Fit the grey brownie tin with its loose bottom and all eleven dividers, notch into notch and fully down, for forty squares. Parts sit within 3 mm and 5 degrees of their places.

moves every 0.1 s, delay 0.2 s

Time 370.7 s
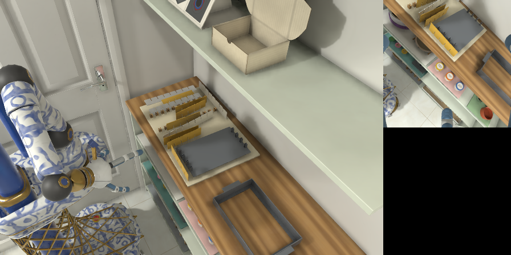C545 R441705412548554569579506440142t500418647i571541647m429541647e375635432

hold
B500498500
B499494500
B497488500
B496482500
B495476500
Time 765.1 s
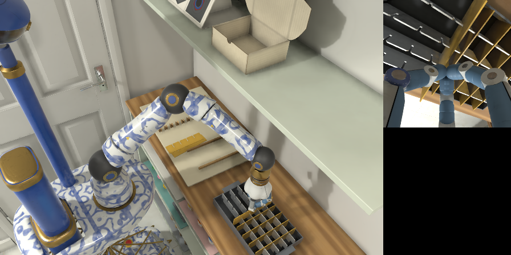C545 R553754401500600496551496414003t500489644i508504643m493504643e486663445

R500507499
R500509500
R500509500
R500509500
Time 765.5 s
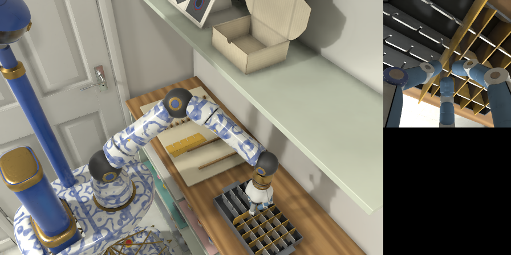C545 R553756401499600500551500414015t500484647i513508646m487507646e489665442

R500507500
R500505500
R500503500
R500502500
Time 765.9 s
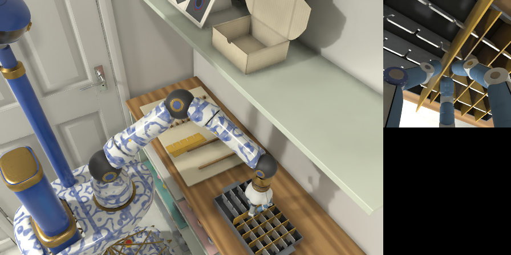C545 R553759401499600500551500414015t500484647i513508646m487508646e490667442

hold
hold
Rt500504500i498499500m502499500
Rt500506500i496498500m504498500
Rt500506500
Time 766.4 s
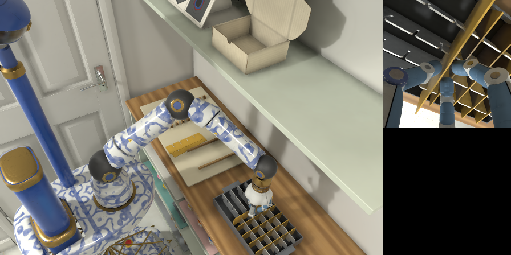C545 R553760401499600500551500414015t500484647i513508646m487508646e490667442

Rt500506500i496497500m504498500
Rt500502500i496497500m504497500
Rt500500499i496497500m500499500
Ri495497500
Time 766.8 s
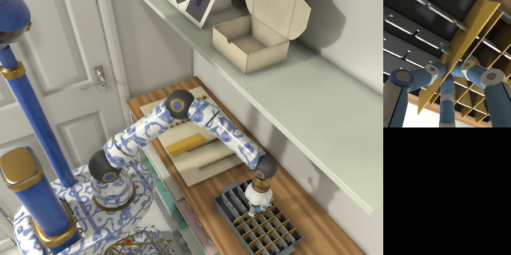C545 R553760401499600500551500414006t500490647i510506647m490506647e490667442

Rt500505498i497498498m504498498
Rt500512495i490494493m512493493
Rt500517491i484490487m519489487
Rt500518490i482488485m519488486
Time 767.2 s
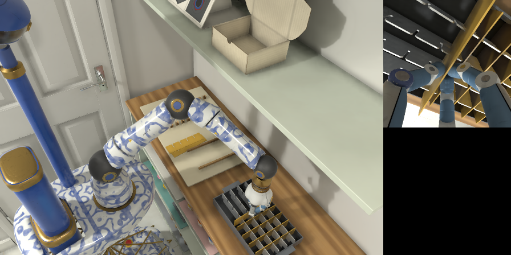C545 R553760401499600500551500414003t500489647i506504647m491505647e490667442

hold
Rt500516491i483488487
hold
hold
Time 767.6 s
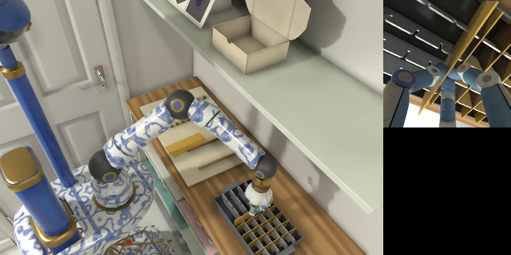C545 R553760401499600500551500414000t500492646i505504646m494505645e490667442

R499498501501501502500
R498497503502502504500
R497498506502502503500
R496499508
R495499508
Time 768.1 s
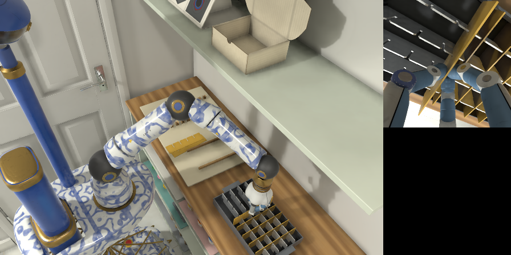C545 R553759402495600501549503413000t500492646i505504646m494505645e490668442

R496500507
R497501504
R498502502
R500503500
